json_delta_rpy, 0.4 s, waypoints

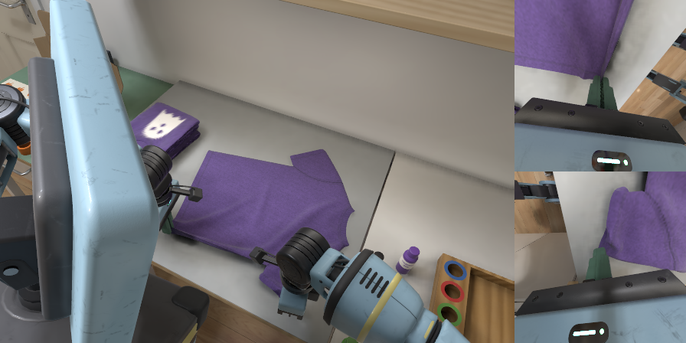R 351 -263 14, 0 1 -100, 99 13 1, 0. L 403 72 26, 0 0 -100, -99 -12 0, 3. Base. Camera 55 -296 743, 62 25 -74, 39 -92 2

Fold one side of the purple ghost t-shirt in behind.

{"right": {"position": {"x": -14.6, "y": -6.0, "z": -2.0}, "rotation": {"roll": -0.2, "pitch": 0.3, "yaw": 0.1}}, "left": {"position": {"x": 0.0, "y": -0.3, "z": 0.1}, "grip": 0.05}}
